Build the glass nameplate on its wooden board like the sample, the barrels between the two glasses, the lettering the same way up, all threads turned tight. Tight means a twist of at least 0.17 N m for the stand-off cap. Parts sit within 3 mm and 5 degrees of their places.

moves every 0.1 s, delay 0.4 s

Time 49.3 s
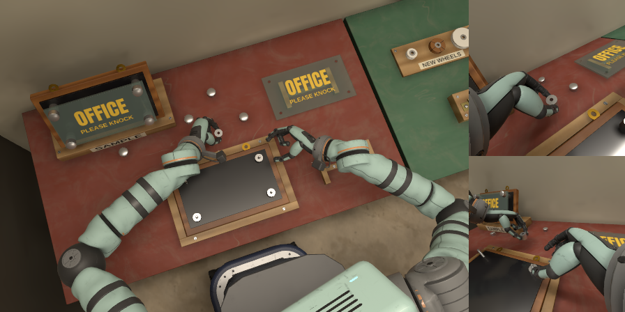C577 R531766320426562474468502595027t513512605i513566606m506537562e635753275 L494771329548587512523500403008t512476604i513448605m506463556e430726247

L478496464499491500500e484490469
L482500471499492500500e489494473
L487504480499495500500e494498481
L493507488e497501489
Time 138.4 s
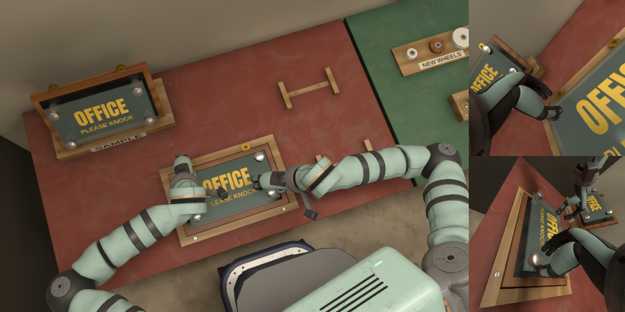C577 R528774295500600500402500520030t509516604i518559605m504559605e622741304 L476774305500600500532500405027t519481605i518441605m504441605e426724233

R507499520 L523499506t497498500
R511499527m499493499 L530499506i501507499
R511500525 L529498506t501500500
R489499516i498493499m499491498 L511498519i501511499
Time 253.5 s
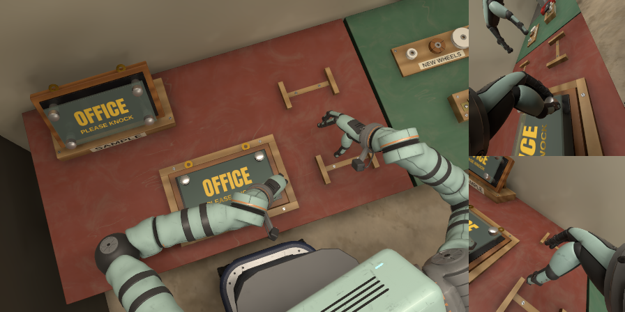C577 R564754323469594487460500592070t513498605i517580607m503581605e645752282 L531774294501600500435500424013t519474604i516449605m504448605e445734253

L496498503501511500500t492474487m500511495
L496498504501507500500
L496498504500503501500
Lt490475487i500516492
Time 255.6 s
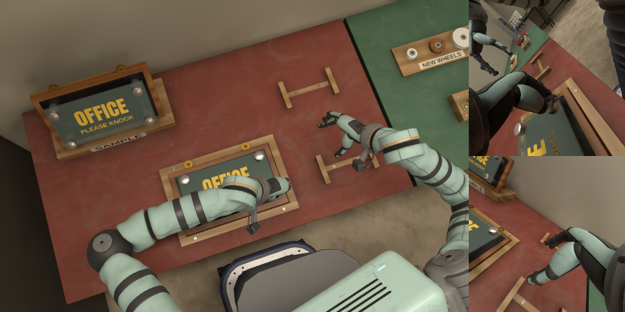C577 R564754323469594487460500592070t513498605i517580607m503581605e645752282 L532774293501600500410501457000t522460600i518456604m505451605e443728255

Lt489525503i500488501m499489501
Lt489519500m500493500
L499497499
L500495499t500499500m500499500
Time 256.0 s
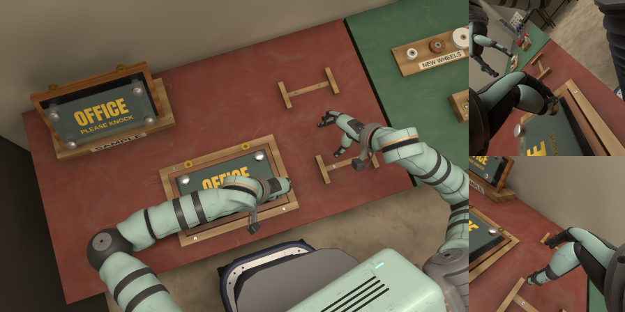C577 R563754323469594487460500592070t513498605i517580607m503581605e645752282 L533773292502600500410502457008t521467602i518447605m504446605e443728255

L500492499t503495500
L500489498t503494500
L500492499500497500500t502496500
L500496499500493500500
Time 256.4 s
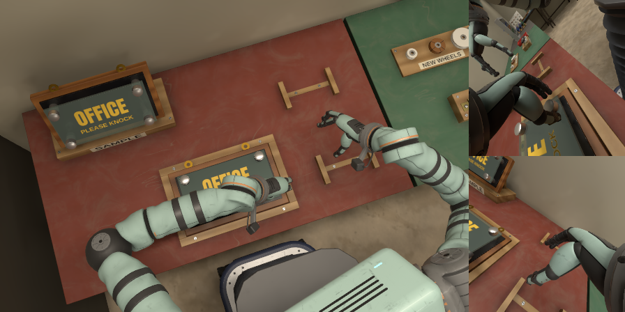C577 R563754323469594486460500592070t513498605i517580607m503581605e645752282 L532773293502600500410502457039t509490604i518439606m504438605e443728255

L499497499500489500500
L499497500500486500500
L499497500500484500500
L499497499500483500500
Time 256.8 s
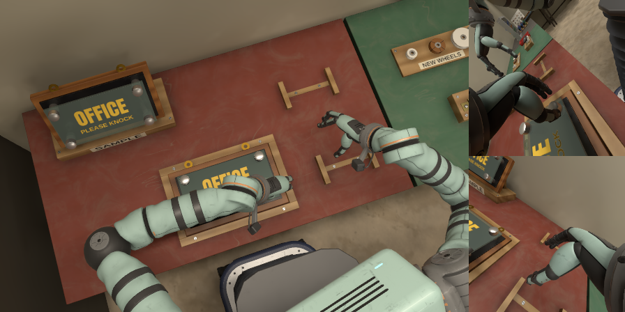C577 R564754323469594487460500592070t513498605i517580607m503581605e645752282 L532770293502600500411502454033t512484604i518439606m503438605e442726255

L499497499500483501500
L499497500500483501500
L499497500500483500500
L499497499500483500500
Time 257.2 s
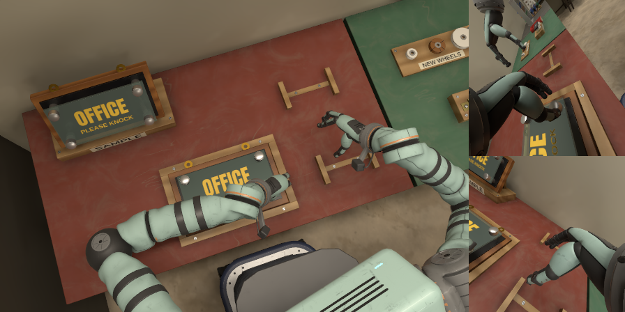C577 R564754323469594487460500592070t513498605i517580607m503581605e645752282 L532769293502600500424501435032t512483604i518439606m503438605e443728255

L499497499500484501500
L499497500500485501500
L499497500500488500500
L500499499500492500500
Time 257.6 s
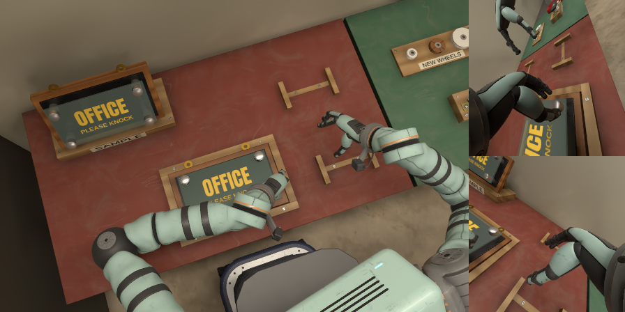C577 R564754323469594487460500592070t513498605i517580607m503581605e645752282 L531769293501600500444501417032t513483604i518439606m503438605e445730255

L500505499500496500500
L500510499
L500510498
L499508498
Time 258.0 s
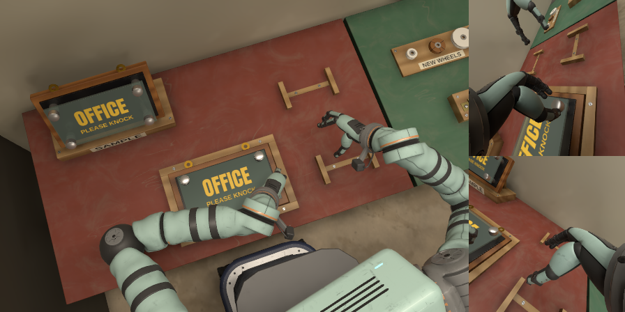C577 R564754323469594487460500592070t513498605i517580607m503581605e645752282 L531768294501600500462500408032t513483604i518439606m503438605e448732257

L500505499
L500502499
hold
hold
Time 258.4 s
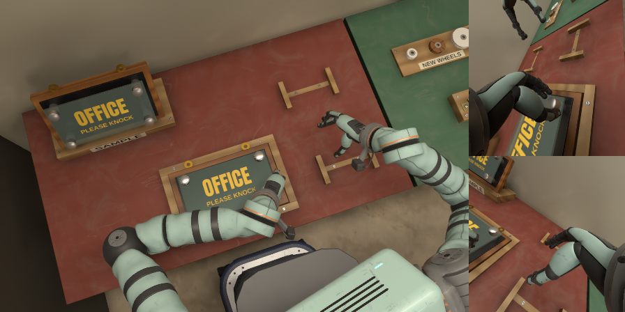C577 R564754323469594487460500592070t513498605i517580607m503581605e645752282 L531772294501600500464500407032t513483604i518439606m503438605e449735256

hold
L498499500501499501500t500496501i500506500m500505500
L497499500
Lt500496500i500507500m500505500
Lt500494500i500507500m500505500
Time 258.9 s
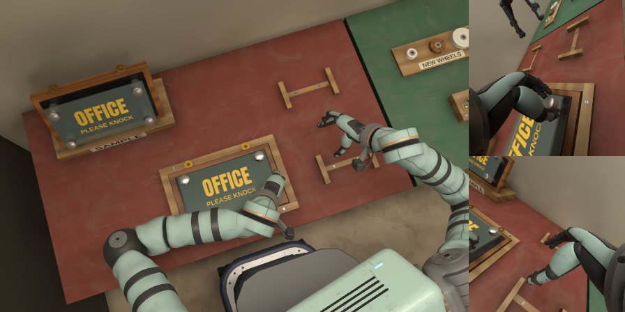C577 R564754323469594487460500592070t513498605i517580607m503581605e645752282 L531774294501600500464500407032t513483604i518439606m503438605e449736255

Lt500494500i500507500m500505500
Lt500500499i499502499m500505500
Lt500500499m500505500
L500499499500501500500t501491498i499509498m500502499
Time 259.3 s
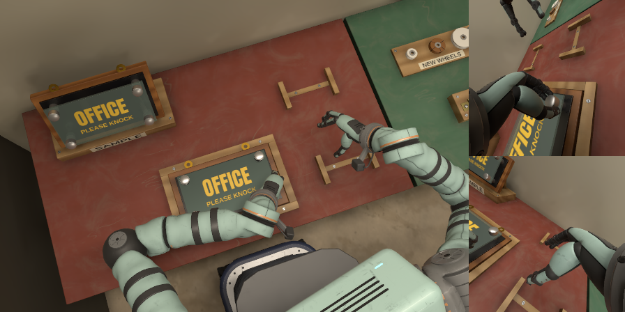C577 R564754323469594487460500592070t513498605i517580607m503581605e645752282 L530774294500600501464501407023t513479605i518445606m503443605e449736255

L499499499500505500500t502478494i499518495m500505498
L499499499500508500500t503468487i499523491m501508495
L499499499500510500500t503468486i499524489m501509495
L499499499500510500500t502466484i499525488m501510495
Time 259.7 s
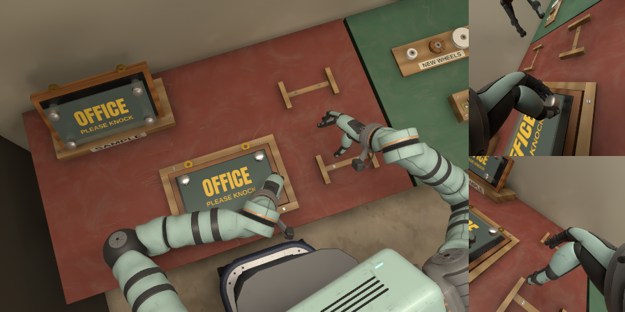C577 R564754323469594486460500592070t513498605i517580607m503581605e645752282 L530774294500600501464501407020t513479604i518446606m503447606e449736255

L499499499500510500500i499526488
L499499499500511501500
L499499499500511501500
L499499499500510500500
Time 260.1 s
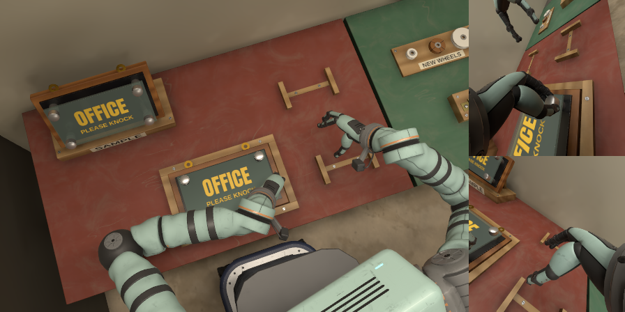C577 R564754323469594487460500592070t513498605i517580607m503581605e645752282 L530774294500600501453501412015t515476604i517447606m504448605e447734255

L499499499500507500500t497467484i497525488m500508496
hold
hold
L499499499500505500500t495468485
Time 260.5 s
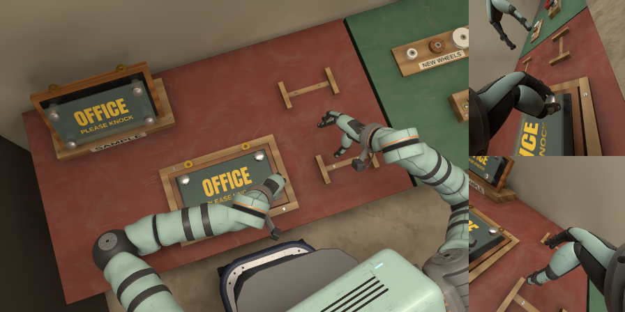C577 R564754323469594487460500592070t513498605i517580607m503581605e645752282 L530774294500600501440500420014t518476604i519448606m504449604e445732255

L499499500500509500500
L499499500500510500500
L499499500500510500500
L499499500500507501500t494467484m501507497
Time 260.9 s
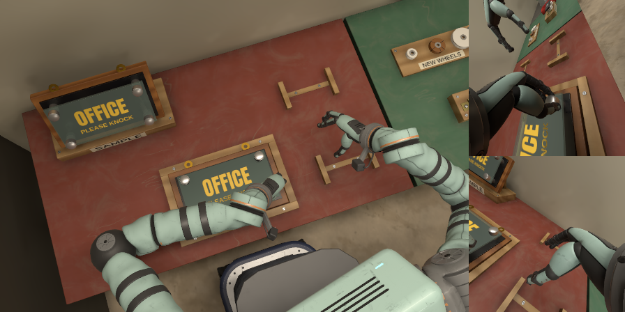C577 R564754323469594487460500592070t513498605i517580607m503581605e645752282 L530774294500600501436500423014t518475604i519448606m503449604e444731254

hold
L498499500500502500500t492467484
hold
hold
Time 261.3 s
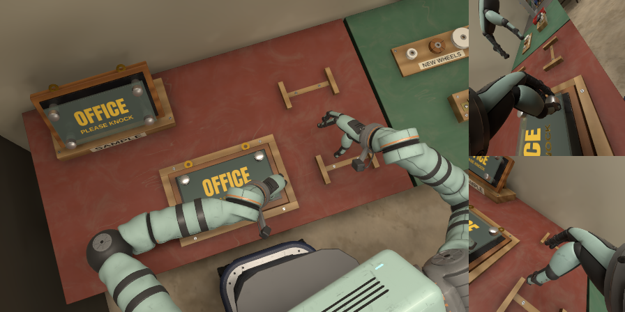C577 R564754323469594487460500592070t513498605i517580607m503581605e645752282 L530774294500600501426501433014t518475604i519448606m503450604e443729254

L498499500500504500500
L498499500500509500500
L498499501500511501500t491467484
L498499501500510501500
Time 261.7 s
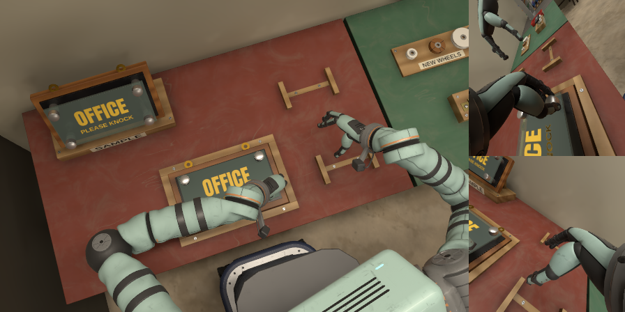C577 R564754323469594487460500592070t513498605i517580607m503581605e645752282 L530774294500600500425500434014t518475604i519448606m503449604e442728254

L498499501500506500500
L498499501500503500500t489467484
hold
hold
